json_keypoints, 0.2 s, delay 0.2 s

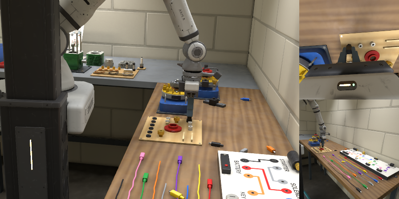R 137 -471 38, 0 0 -100, -99 12 0, 15. Base. Camera -1195 -299 473, 96 -2 -28, -1 -100 4
{"arm": {"points": [136.4, -470.8, 157.9, 154.1, -472.9, 37.9, 118.9, -468.7, 37.8]}, "base": [0.0, 0.0, 0.000]}

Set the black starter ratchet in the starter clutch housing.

{"arm": {"points": [151.3, -468.7, 185.7, 161.3, -469.9, 65.7, 141.4, -467.5, 65.7]}, "base": [-0.2, 0.0, 0.000]}
